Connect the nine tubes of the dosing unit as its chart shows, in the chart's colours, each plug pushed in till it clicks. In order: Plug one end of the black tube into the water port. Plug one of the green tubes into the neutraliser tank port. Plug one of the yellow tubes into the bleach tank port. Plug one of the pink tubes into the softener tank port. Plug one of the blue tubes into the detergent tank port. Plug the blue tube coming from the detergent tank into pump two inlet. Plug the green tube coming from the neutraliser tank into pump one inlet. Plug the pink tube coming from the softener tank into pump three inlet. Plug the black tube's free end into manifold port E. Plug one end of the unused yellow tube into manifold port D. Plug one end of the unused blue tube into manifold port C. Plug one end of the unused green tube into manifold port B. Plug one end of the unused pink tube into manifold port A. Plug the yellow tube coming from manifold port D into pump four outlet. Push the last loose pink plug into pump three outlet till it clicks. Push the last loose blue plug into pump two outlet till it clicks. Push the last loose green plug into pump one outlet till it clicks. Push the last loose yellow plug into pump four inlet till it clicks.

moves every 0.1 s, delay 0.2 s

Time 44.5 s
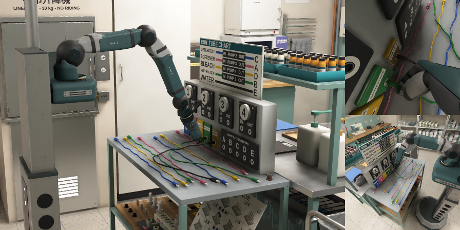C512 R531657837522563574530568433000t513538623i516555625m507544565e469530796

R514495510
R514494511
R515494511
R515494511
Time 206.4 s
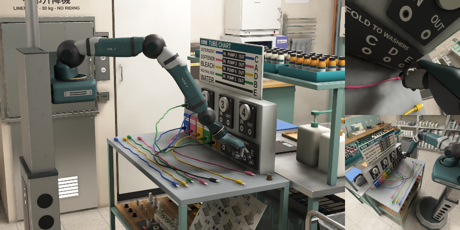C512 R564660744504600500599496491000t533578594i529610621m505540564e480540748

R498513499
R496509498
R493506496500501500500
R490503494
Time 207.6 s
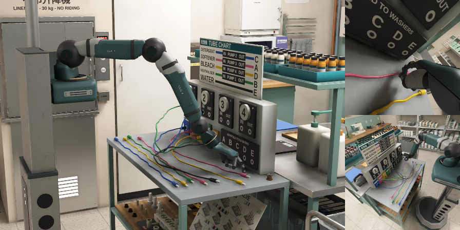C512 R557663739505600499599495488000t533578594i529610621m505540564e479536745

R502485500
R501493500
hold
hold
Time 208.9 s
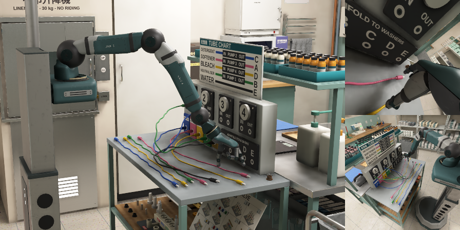C512 R557656739505600499599495488069t516491624i516606624m506543574e479531745

hold
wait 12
R501500501498497500500t500505502i500490502
R502500502496495500500t500512502i500482502
R503500502495493499500i500484501
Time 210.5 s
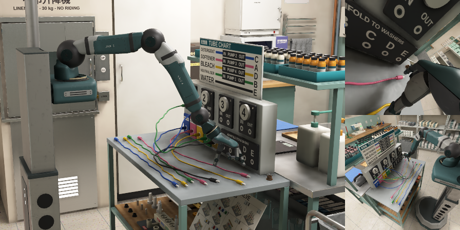C512 R557656739505600498599495489070t515488623i515603624m506544574e479531745

R503500503494492499500t500512500i500489500
R504501503493491498500t500507500i500489500
R505501503492490498500i500488500
R505501504491489498500t500503498i500488500
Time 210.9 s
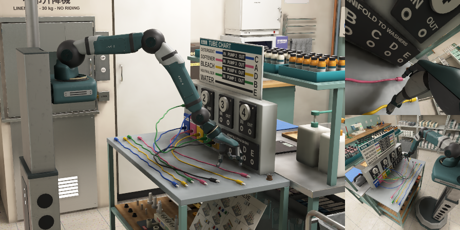C512 R559656740507599490600493501045t515504626i515584626m506544574e479532746

R505500504491489498500t500508499i500488500
R505500504491489498500t500510500i500489500
R505501503491489498500t500511500i500494500
R505502504490489498500t500511500i500496500
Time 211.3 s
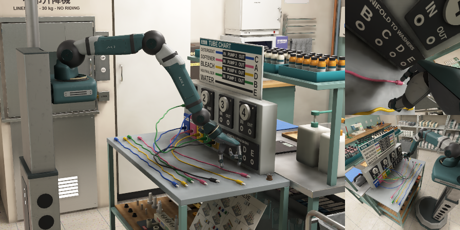C512 R561656741512597479598492518031t515510624i515569626m506544574e479533748

R505501504490489498500t500511500
R504501504490489498500t500511500
R504501504491490498500t500503500i500495499
R505501504490490498500t501513497i502484495m500500498
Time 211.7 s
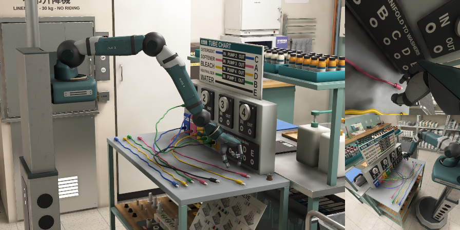C512 R563657742519593468594492534016t515523625i516566626m506544574e480535749

R505501503490490498500t500505499i500496499m500500501
R504502503490490498500t500514497i501491497m500500498
R504502503491491498500t499497501i498510502m500500501
R504501503492492499500i499509502
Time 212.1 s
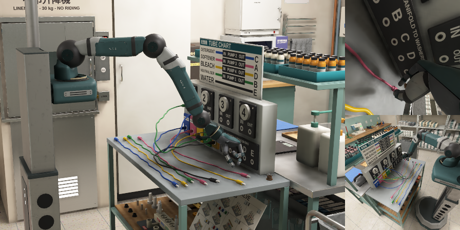C512 R565657743526587459588495547003t516532623i516556623m506543574e480537751

R503500502493493499500
R502500502494495499500
R502501502496496499500
R501501501498498499500
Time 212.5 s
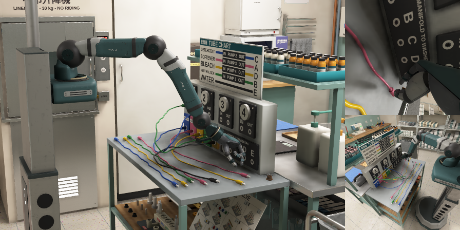C512 R567657744533582453582499557010t515529624i515564625m506544574e480538752

hold
hold
hold
R503506496
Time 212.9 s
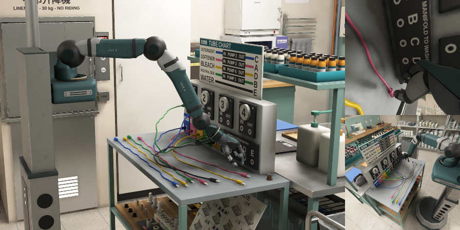C512 R568658744535580452581500559011t515528624i515565625m506544574e480539752

R505513492499501500500
R506517489
R507517490500501499500
R506514492500501499500
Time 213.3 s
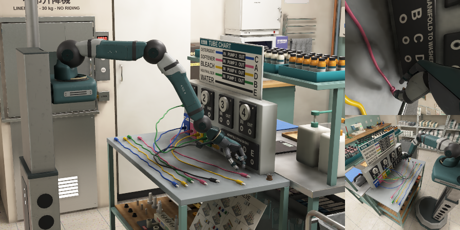C512 R569662741535580451581501558011t515528624i515565625m506544574e480544751

R504510494500501500500
R503506495
R502505496
R501504498
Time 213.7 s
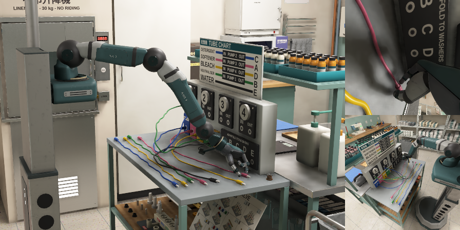C512 R571666739534580450582500557011t515528624i515565625m506544574e480551749

hold
hold
Rt500505500i500497500
hold
Ri501496500
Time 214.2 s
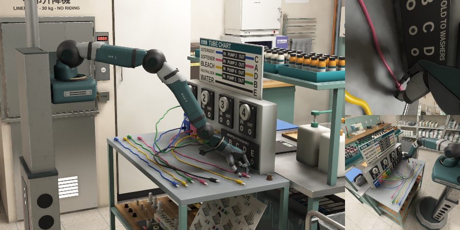C512 R572667738535579450582500557008t514530624i515563625m506544574e480551749

Rt501504500i501496500
Rt501504500i501496500
Rt500499500i500497500
Rt501508497i501490497m500500499
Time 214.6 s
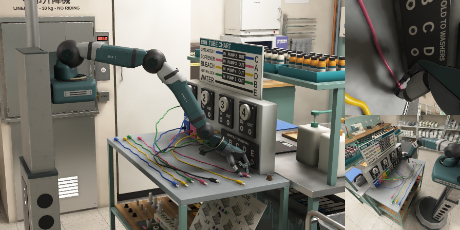C512 R572666738535579450582500557004t515533624i515562626m506544574e480552749

Rt503519493i504480492m500500497
Rt503527489i505473487
R498504499500500501500m500500497
R497504499i504474488m500500497
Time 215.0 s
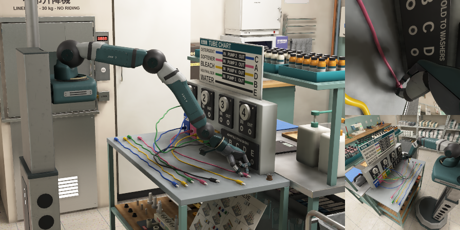C512 R572666738535579450582499557001t515536623i516560625m506544572e480552749

R498503499m500500497
R498502499m500500497
R498501499t504525489m500500497
R498500500
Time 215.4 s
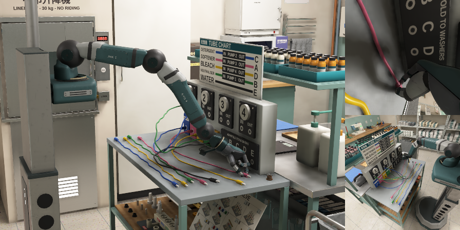C512 R572666738535579450582500557001t514536623i517560625m506544568e480551749

R499499500m500500497
R499497500
R500495500t503518493i502480492m500500497
Rt502510497i500487496m500501498
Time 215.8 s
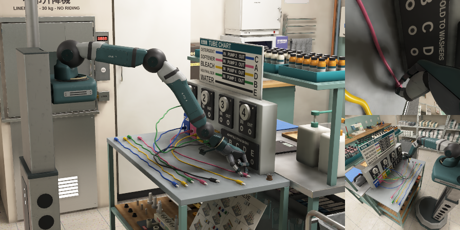C512 R572666738534580450582500557001t515536623i517560625m506544565e480550749

R500498500i500488496m500501498
Rt502510497
hold
hold
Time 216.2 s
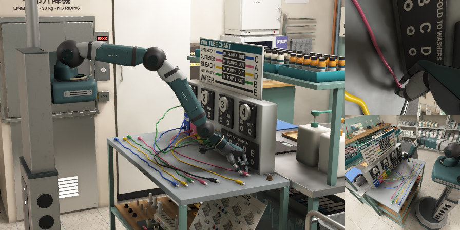C512 R572665738534580450582500557003t515535624i516560625m507545562e480549749

R497491500
R494480500
R491468500
R489461500
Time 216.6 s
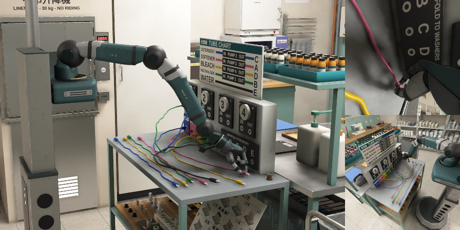C512 R571661738534580450582500557003t515535624i516560625m507545562e480544749

R488457500t501512496i502487495
R488457500t502515495i503484494
R486458502499499501500t502518493i503481493
R484459506497497502500t502521492i504479492
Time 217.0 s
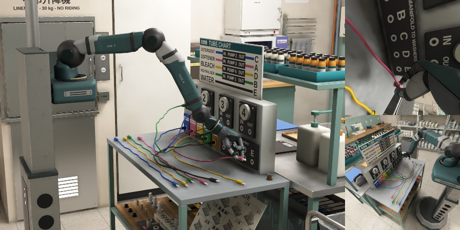C512 R566644738535579450582500557003t515535624i516560625m507545562e478526749

R480461512494493504500t502523490i504477490
R476465519490488506500t503526489i505474488
R470473529486481508500
R466481538482475510500t506524490
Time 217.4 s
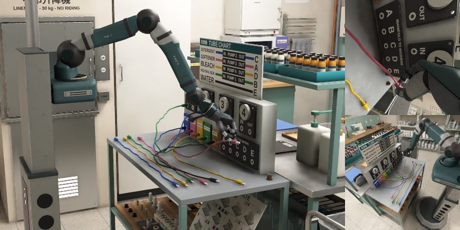C512 R557628743536577447576509565001t513536623i520560626m507545562e472508752

R465487541480471511500
R465490542480469510500
R465492542481469510500
R465492541482468509500
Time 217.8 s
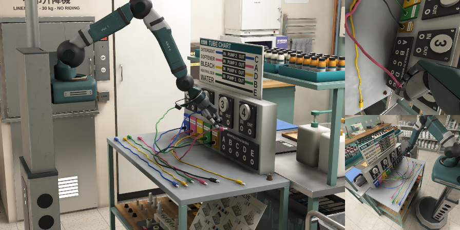C512 R542620761551566445538540583002t515535624i516560625m507545562e465495761

R467492541483468508500
R471494542484468507500
R481498543487471506500
R492502544490477505500
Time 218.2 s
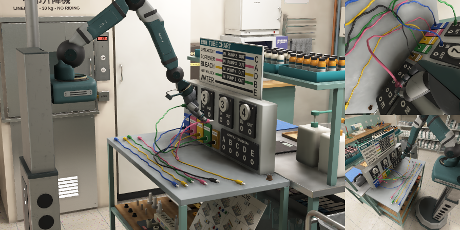C512 R529617778568559457495563578002t515535624i516560625m507545562e458488769

R505508543494484503500
R515511541498489501500
R520512536499493500500
R520512531500496500500
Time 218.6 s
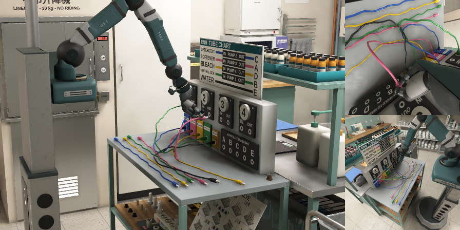C512 R531619793574559467478568570002t515535624i516560625m507545562e458492778

R519510524500498500500
R518508518500498500500
R516506513
R514505509
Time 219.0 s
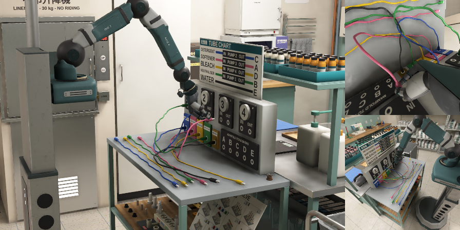C512 R539624804575559470474568569002t515535624i516560625m507545562e462500783

R508503505t503523491i504477490
Rt502515495i503484494
Rt502510497i501489496
Ri498488496
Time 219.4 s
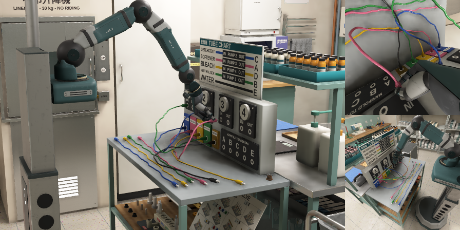C512 R543625806575559471474568569002t515536624i519560626m507545562e464503784

hold
Ri501489496
R500500500
hold
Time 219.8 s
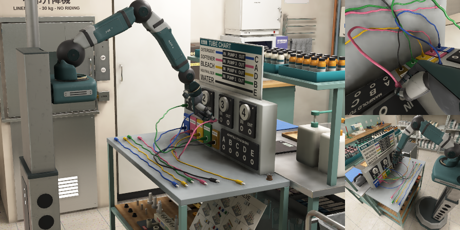C512 R543625806575559471474568569003t516535624i516560625m507545562e464503784

R502500501500501501500
R505499502501502502500
R505499502
R505499502500501501500
